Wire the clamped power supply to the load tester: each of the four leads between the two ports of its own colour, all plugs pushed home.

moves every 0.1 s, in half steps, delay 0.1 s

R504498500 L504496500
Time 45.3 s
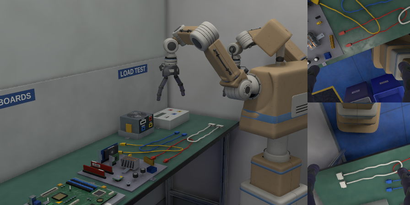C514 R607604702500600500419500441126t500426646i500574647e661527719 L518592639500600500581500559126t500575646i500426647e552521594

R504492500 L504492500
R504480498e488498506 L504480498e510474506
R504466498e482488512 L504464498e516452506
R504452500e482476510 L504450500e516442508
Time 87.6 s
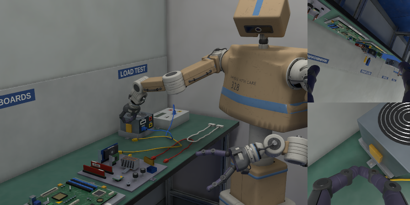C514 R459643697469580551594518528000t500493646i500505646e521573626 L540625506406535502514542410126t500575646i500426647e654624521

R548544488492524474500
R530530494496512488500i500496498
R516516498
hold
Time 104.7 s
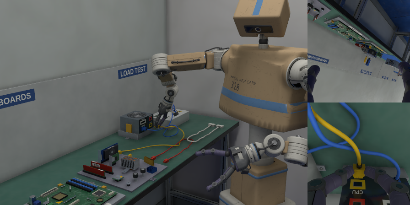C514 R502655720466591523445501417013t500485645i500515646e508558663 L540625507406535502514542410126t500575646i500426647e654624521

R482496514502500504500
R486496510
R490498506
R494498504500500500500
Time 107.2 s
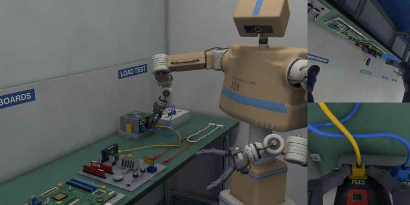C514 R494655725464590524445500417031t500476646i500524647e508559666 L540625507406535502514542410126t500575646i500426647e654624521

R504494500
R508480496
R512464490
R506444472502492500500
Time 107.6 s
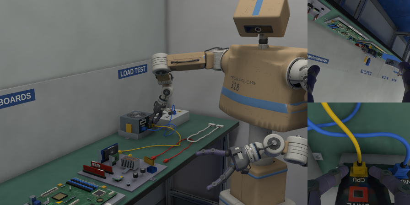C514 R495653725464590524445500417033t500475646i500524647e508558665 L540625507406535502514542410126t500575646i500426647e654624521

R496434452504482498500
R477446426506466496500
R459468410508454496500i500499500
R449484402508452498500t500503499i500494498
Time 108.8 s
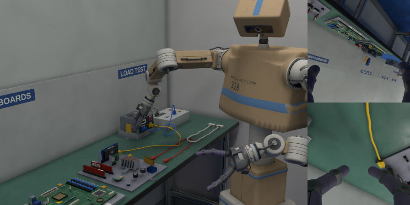C514 R469645670452587492524504403031t500476646i500523647e514549634 L540625506406535502514542410126t500575646i500426647e654624521

R465544422490462508500
R474540446492474506500
R484530470496488504500
R494514490
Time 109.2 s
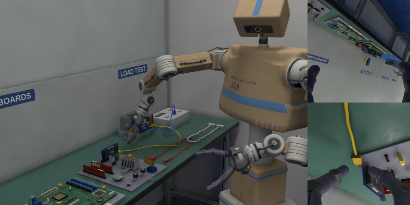C514 R462654655452584475546500411031t500475646i500523647e513557635 L540625507406535502514542410126t500575646i500426647e654624521

hold
hold
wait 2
R502498502
R500498504
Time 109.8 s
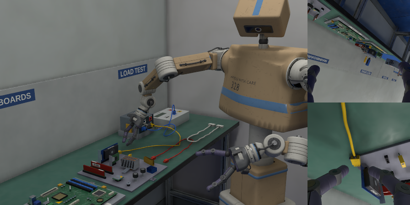C514 R461655654452584475546500411031t500475646i500523647e513559636 L540625507406535502514542410126t500575646i500426647e654624521

hold
hold
hold
R488512500496486506500
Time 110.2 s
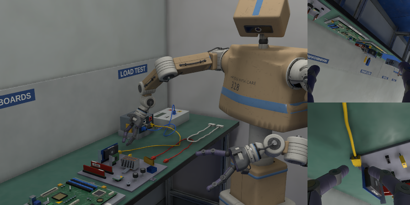C514 R461655654452584475546500411031t500475646i500523647e513559636 L540625507406535502514542410126t500575646i500426647e654624521

R472526498492474510500
R466534498492470512500
R472532496494476510500
R484520496496486506500
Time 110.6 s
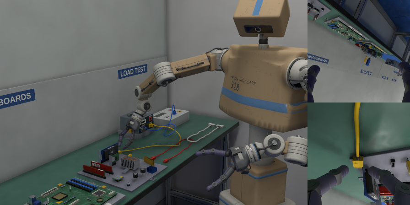C514 R455661653452580463560500420031t500475646i500523647e511566644 L540625507406535502514542410126t500575646i500426647e654624521

hold
hold
hold
hold
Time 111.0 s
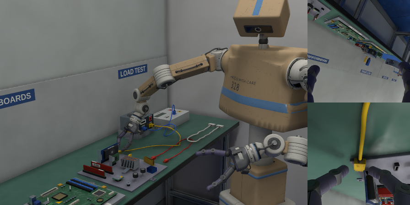C514 R454663653452578461563500423031t500475646i500523647e511570649 L540625507406535502514542410126t500575646i500426647e654624521

hold
R500506498
R498512496t500505500i500495500
R500512498
R502508500t500505500i500494500
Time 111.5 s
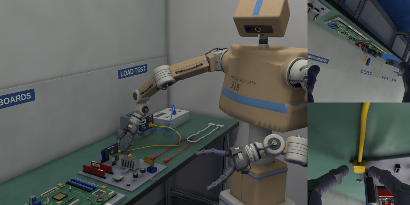C514 R453665652452578460563500423029t500476646i500523647e511571649 L540625507406535502514542410126t500575646i500426647e654624521

Rt500505500i500494500
Rt500505500i500494500
Rt500505500i500494500
Rt500506498i500490496
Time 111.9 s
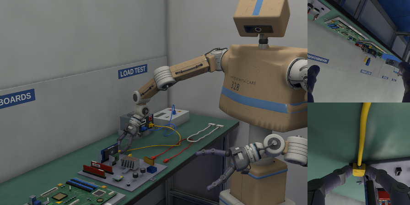C514 R453666652452578460563500423018t500482646i500517647e511572650 L540625507406535502514542410126t500575646i500426647e654624521

R502500500t500518491i500473486
Rt500527485i500461475
R504496502t500521489i500470483
R508482508t500513494i500479490
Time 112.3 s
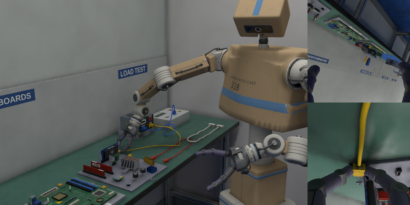C514 R453666652452578460563500423014t500485646i500515646e511572649 L540625507406535502514542410126t500575646i500426647e654624521

R512464514502498500500i500479491
R520446522506486500500
R526434530510470500500t500515493i500477489
R530434534518452498500t500518491i500473486
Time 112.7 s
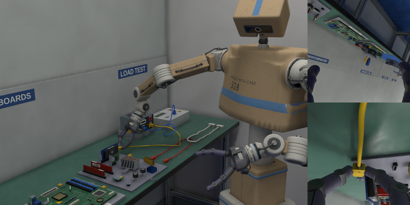C514 R455660655453579461566502425015t500484646i500515646e511568649 L540625507406535502514542410126t500575646i500426647e654624521

R530438532524440498500t500521490i500469483e486460542
R530444528524436498500t500524488i500465480e488444540
R530444524524436498500t500526486i500462476e490438536
R534444522524436496500t500529484i500458472e496438524
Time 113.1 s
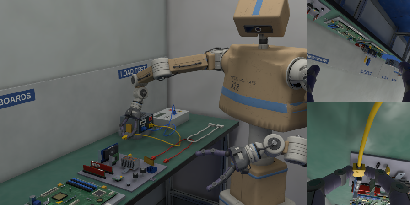C514 R461648661470586458589510456014t500484645i500515646e508560655 L540625507406535502514542410126t500575646i500426647e654624521

R534442518526436498500e500440508 Le496502498
R536442516528434498500e504438494
R534446510528434498500e508440482
R532450506530432498500e512444470
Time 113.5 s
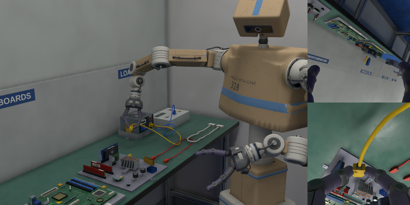C514 R469637666489593466599513503013t500485645i500515646e508547657 L540625507406535502514542410126t500575646i500426647e654624521

R530456502530434500500e516450458
R526460498530434500500e522452450
R524466494528440500500e524466442
R520474492522454500500e520482448
